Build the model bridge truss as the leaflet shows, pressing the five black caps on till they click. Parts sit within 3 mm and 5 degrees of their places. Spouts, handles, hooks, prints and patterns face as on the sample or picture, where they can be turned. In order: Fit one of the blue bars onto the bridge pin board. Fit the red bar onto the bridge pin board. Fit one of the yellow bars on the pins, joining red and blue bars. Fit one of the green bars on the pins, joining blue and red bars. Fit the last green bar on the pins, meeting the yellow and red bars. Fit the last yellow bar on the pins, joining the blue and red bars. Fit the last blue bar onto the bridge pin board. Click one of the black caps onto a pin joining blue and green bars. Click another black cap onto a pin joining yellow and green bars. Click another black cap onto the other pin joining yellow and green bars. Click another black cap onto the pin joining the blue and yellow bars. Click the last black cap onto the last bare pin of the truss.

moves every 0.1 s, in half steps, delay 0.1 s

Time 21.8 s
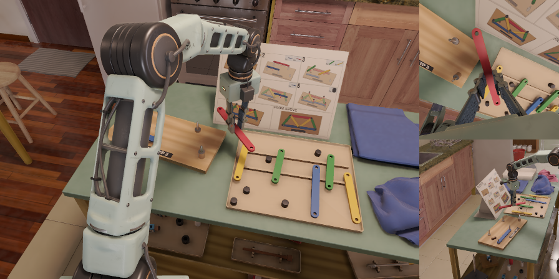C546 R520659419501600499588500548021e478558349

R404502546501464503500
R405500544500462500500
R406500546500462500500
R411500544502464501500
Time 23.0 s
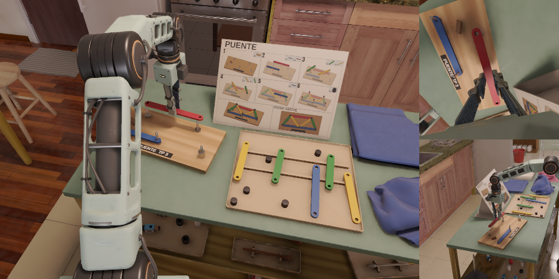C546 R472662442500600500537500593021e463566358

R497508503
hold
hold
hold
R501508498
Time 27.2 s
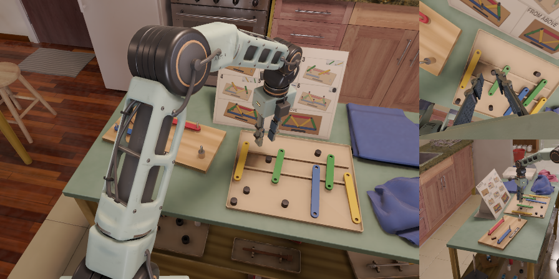C546 R547661405500600504590498543034e488557344

R599500451502526501500
R601502450502528501500
R599502451502528501500
R599502451502528501500e551530500
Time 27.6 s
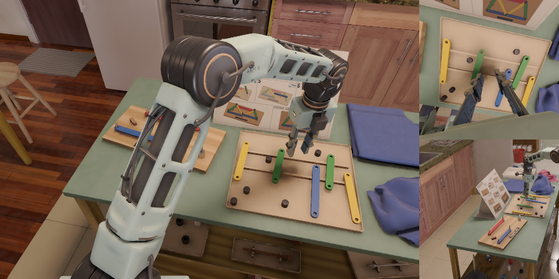C546 R569661394500600506597499523034e499561343

R598502453502528501500
R591504457502532501500
R583506461502532501500
R571508465502526501500
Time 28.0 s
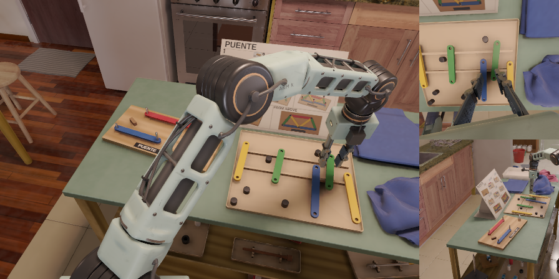C546 R590662384500600507600500499034e512568342

R563516469502518501500
R558528471
R543532479501502498500
R520524490
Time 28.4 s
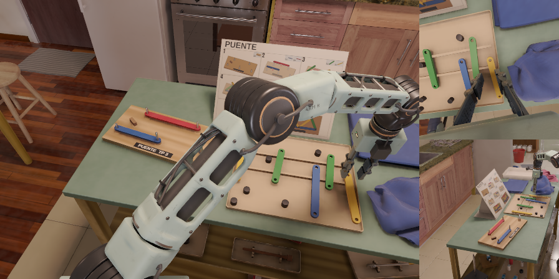C546 R603667377500600508599501489034e522577340

R507512498
R502506501
hold
hold
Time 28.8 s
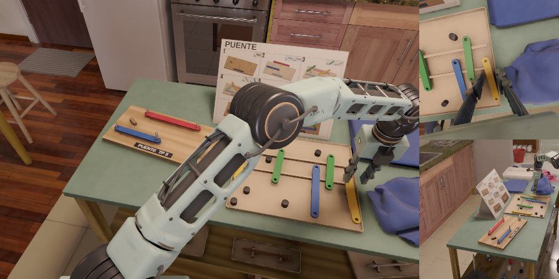C546 R605669376501600508599500488034e525579340

hold
R500510500
R499520502
R499530502
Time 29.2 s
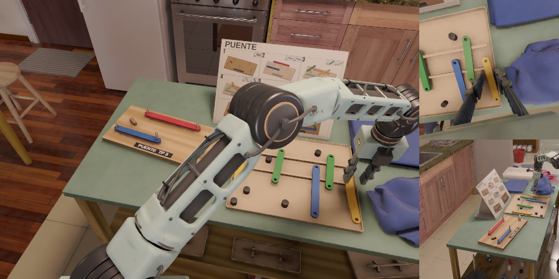C546 R605670376501600508599500488034e524579340

R499532502
R499530502
R501522503
R499512502
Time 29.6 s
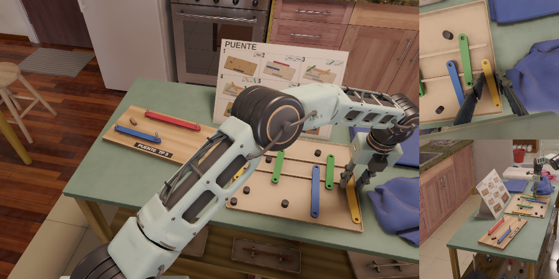C546 R605677377501600508599500488034e525581341

hold
hold
R500498500500500500466
hold
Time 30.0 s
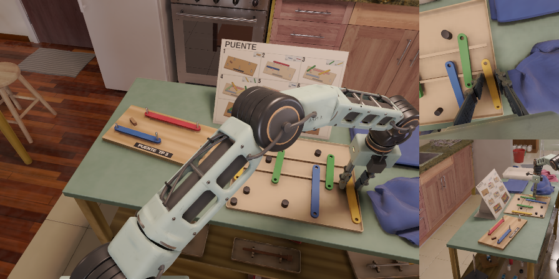C546 R605678377501600508599500488034e526582341

hold
hold
hold
hold
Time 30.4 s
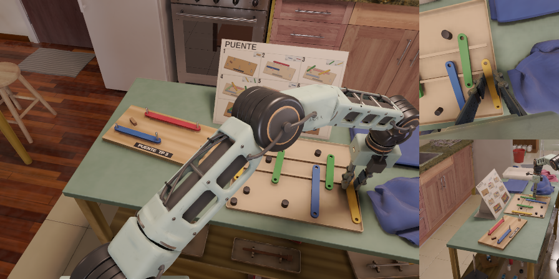C546 R605678377501600508599500488021e526582341

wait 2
R501486498
R499468497
R490440499
R478420503
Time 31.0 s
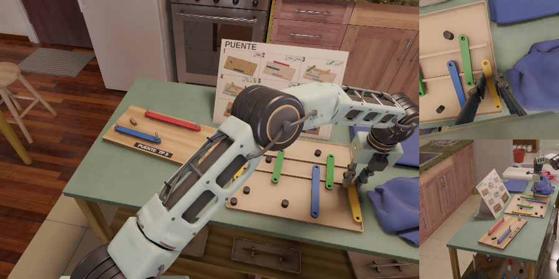C546 R605675376501600508599500488021e525580341

R456422512499504502500
R437440523497510501500e444454511
R424464531497520501500e434458520
R418482538497528503500
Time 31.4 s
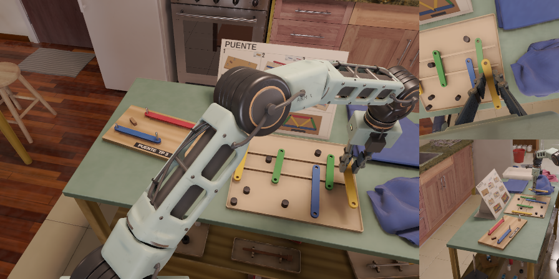C546 R596659379501600508599500485021e516570340

R413496540497528503500
R405500544497526503500
R401500544499524504500
R403500543499524504500
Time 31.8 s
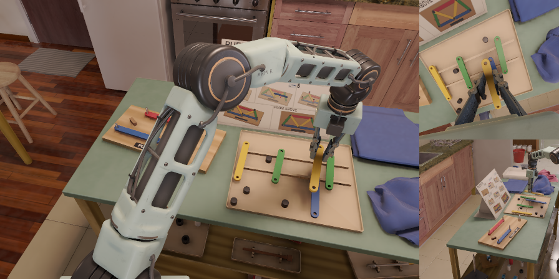C546 R576657388501600506594501465021e501562344

R401500544497524503500
R400500546497524501500
R402500545499524502500
R405500544499522502500e442494510
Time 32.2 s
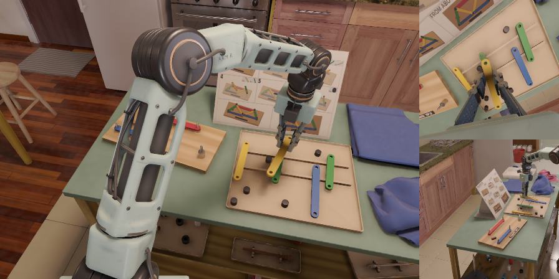C546 R554657398501600504585501448021e487558346

R402500545497524503500
R400500546497524503500
R402500545497524501500
R402500545499524502500
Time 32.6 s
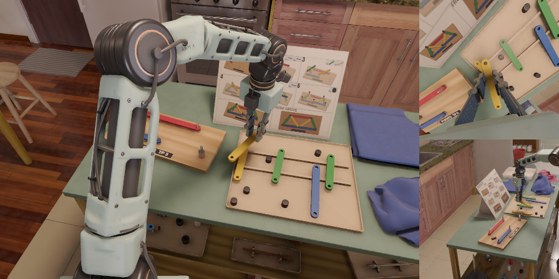C546 R533657408501600502575501433021e474557348

R402500545499524502500
R403500543499524502500
R403500543497526501500
R405502544497528501500
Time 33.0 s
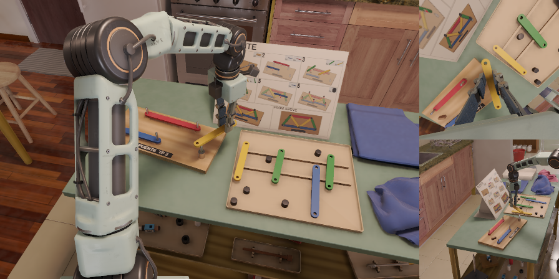C546 R512657418501600501561501421021e463557349

R417504539499528502500e456520517
R428506531499526502500
R437512529499514502500
R442516527
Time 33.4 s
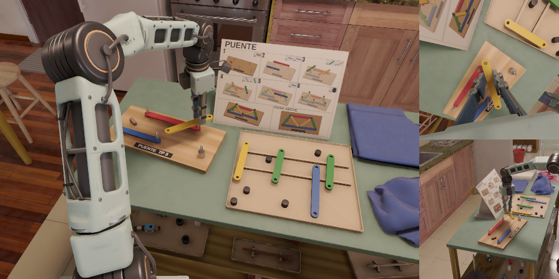C546 R493657427501600500543499410021e453561352

R463518517
R485514508
R495508503
hold
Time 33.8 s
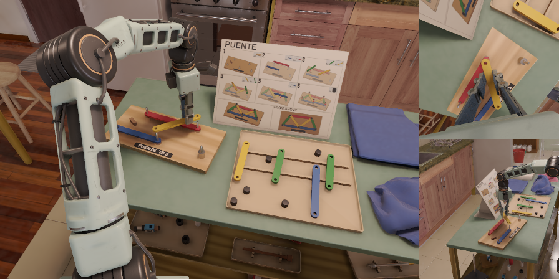C546 R484661431500600499542499409021e450564354

hold
hold
R503508499
R503514499
R500516500
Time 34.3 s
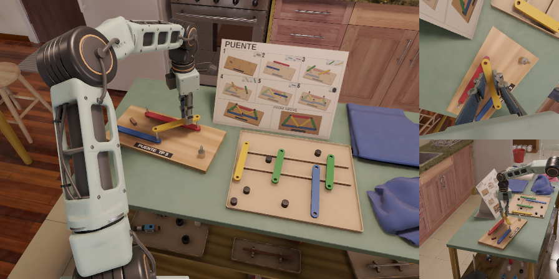C546 R484662431500600499542499409021e450564354

R500516500
R500518500
R500520500
R500522500
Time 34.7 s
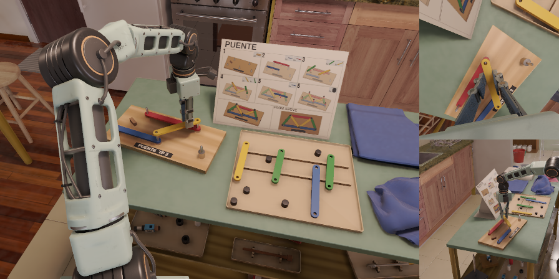C546 R484666431500600499542499409021e450566355

R500524500
R500522500
R500518500
R500512500
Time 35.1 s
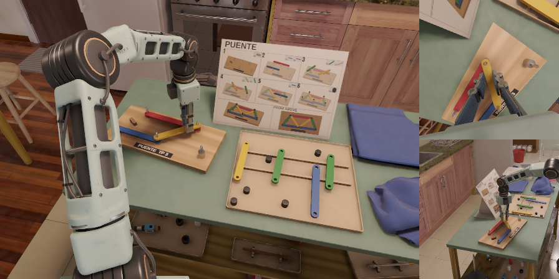C546 R484671431500600499542499409021e450567357

hold
hold
R500500500500500500500
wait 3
R500500500500500500513
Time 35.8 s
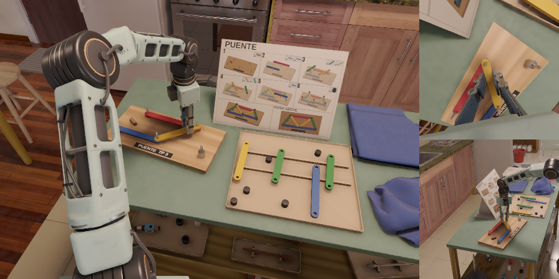C546 R484672431500600500542500409021e450567357

hold
hold
hold
R500496500
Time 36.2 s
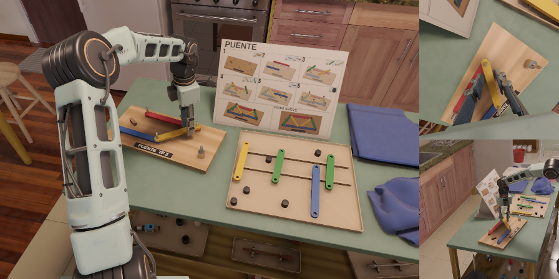C546 R484672431500600500542500409034e450567357

R500484500
R508468496
R526448486
R543444479500496500500
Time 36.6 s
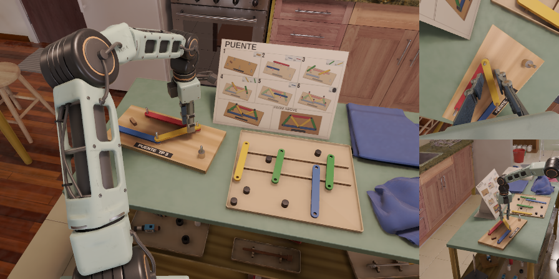C546 R485667430500600500542500409034e450566356

R551464473498484499500
R559486469498472499500
R574498462499468502500
R589500454500468500500
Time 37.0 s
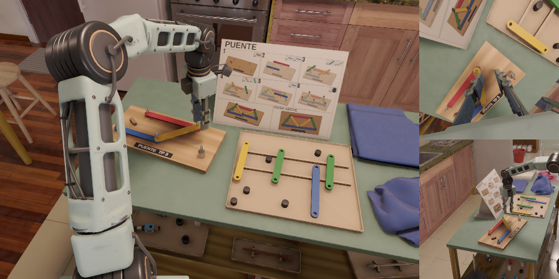C546 R497660424500600500555499416034e456561352

R593504451500470500500
R587504454500470500500
R594502452500468500500
R593502451498468499500e544498496
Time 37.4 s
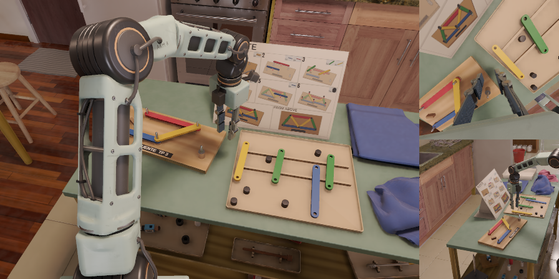C546 R518661413500600500573500432034e467557349

R592504453498470499500
R587504455500470500500
R580504457501468498500
R567506464501468498500
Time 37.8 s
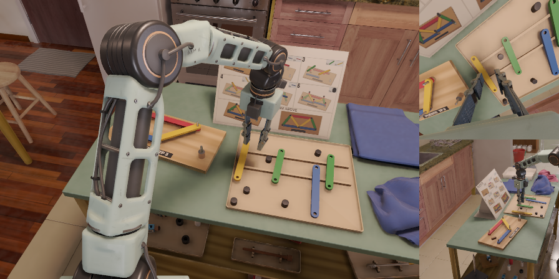C546 R538662402499600500587500451034e478557347

R561510468501470498500
R558516471500478500500
R551524473
R539528479
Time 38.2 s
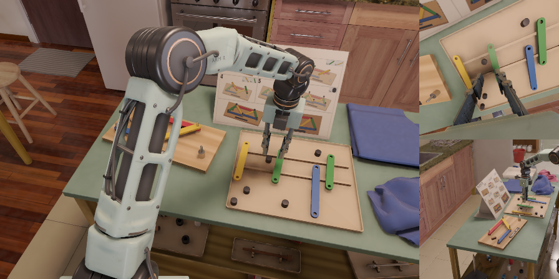C546 R551664395499600500595501468034e487558346

R520524490
R507516498
hold
hold
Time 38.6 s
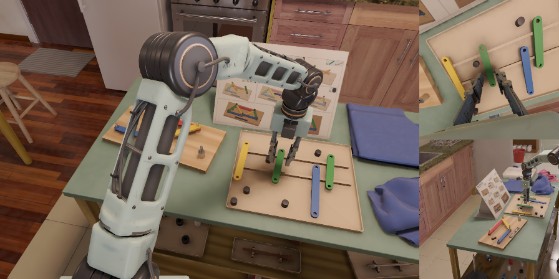C546 R555669393499600500595501468034e491561347

hold
R500508500
R500520500
R500530500
R500532500
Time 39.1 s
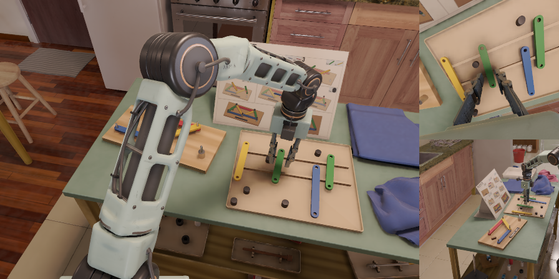C546 R555671393500600500595500468034e491561348

R500530500
R500522500
R500512500
hold
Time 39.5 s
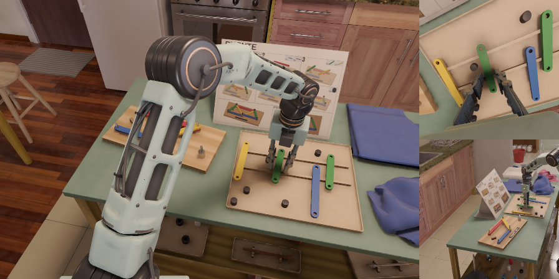C546 R555677393500600500595500468034e492564350

hold
R501500498500498500466
hold
R500500500
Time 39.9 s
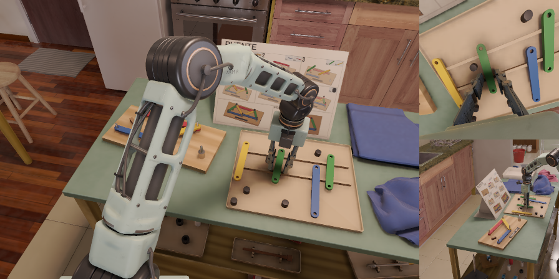C546 R555678393500600500595500469032e493564350

hold
hold
hold
hold
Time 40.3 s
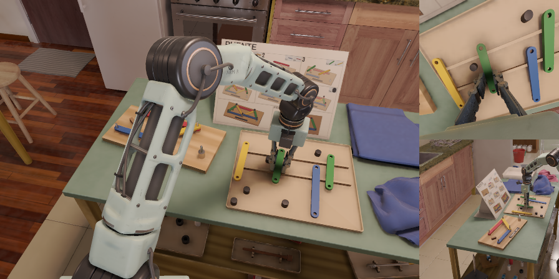C546 R555678393500600500595500469021e493564350

hold
R500486500
R497466501
R488440504
R473422512500502500500e464472482
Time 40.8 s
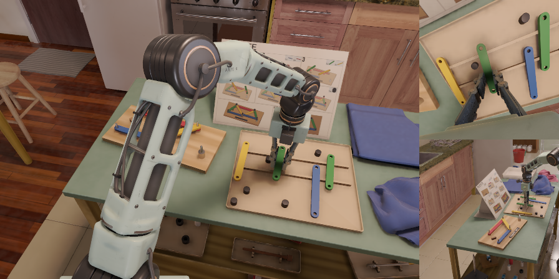C546 R555673393500600500595500469021e492562349

R444430521498506499500
R420452532498510499500
R406474536500514500500
R400490540499516502500
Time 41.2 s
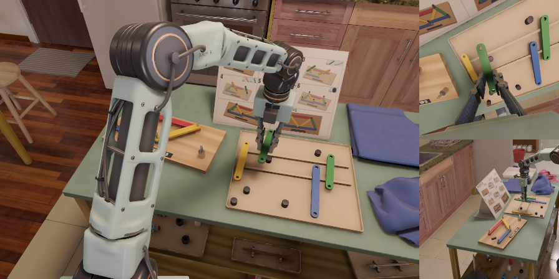C546 R541659399500600500593499463021e482556345

R400498540499516502500
R397502541499516502500
R399500538500514500500
R396500539500514500500
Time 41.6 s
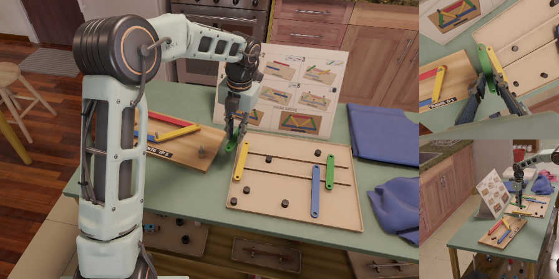C546 R521659407500600499589499454021e471554344

R400500540500514500500
R397500541501514503500e453508507
R397502541501514503500e451510509
R400500540500514500500
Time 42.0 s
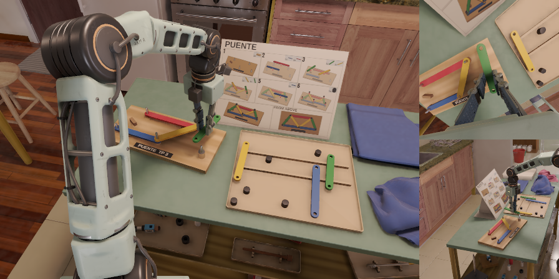C546 R499659416500600499583499444021e460554345

R397500541500514500500
R396500539499514502500
R398500539501514503500
R401500538502512501500
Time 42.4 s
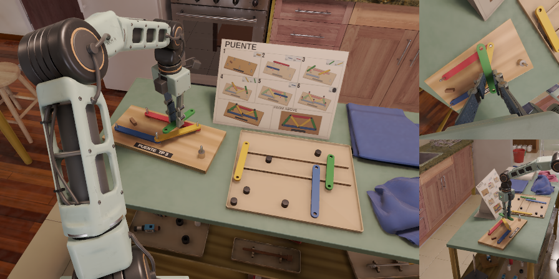C546 R476659425500600499576499435021e450557347

R398500539500514500500
R398502539500516500500
R400504540502518501500
R403506537502518501500
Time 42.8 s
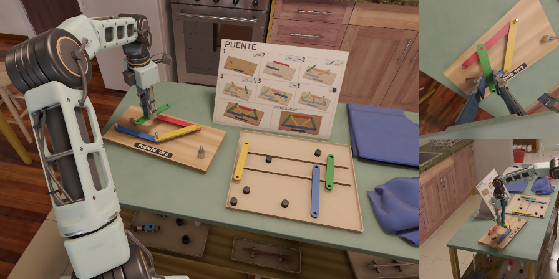C546 R451659434501600499568499426021e441564351

R417512533501512503500
R436518527
R461518516
R481514506
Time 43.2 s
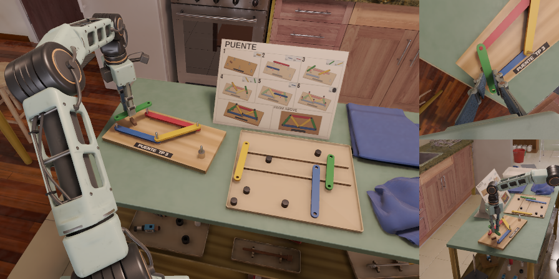C546 R434662441500600499562499421021e434572355

R495508503500500500500
hold
hold
hold
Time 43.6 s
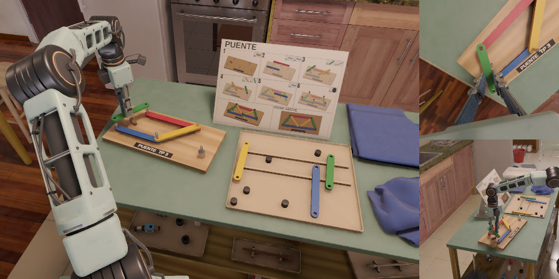C546 R433664442500600499562499421021e433574356

R500506500
R500516500
R500520500
R500520500500502500500e489508501
R500520500
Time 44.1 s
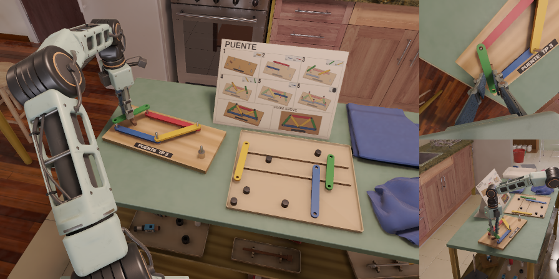C546 R433666442500600499562499422021e433574357

R500522500
R500522500
R501520498
R500512500
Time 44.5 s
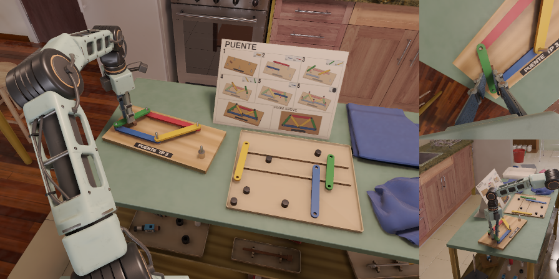C546 R433670442500600499561499421021e432576358

hold
hold
R500502500500500500513
hold
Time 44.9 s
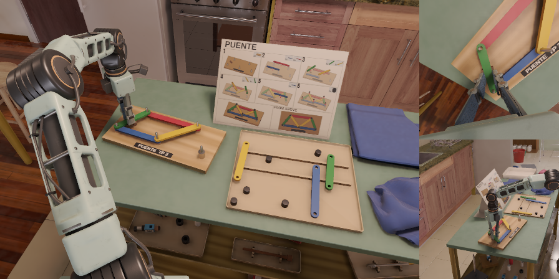C546 R433672442500600499561499421021e432577358

hold
R500500500
hold
hold
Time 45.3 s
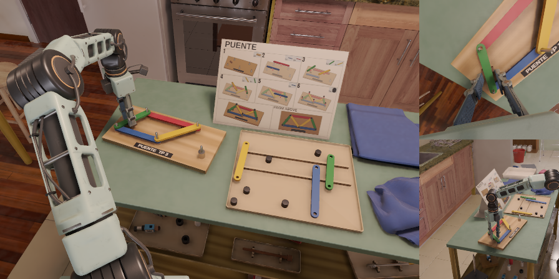C546 R433672442500600499561499421034e432577358

R500492500
R500478500
R514460496
R537442489
R565446482500496500500
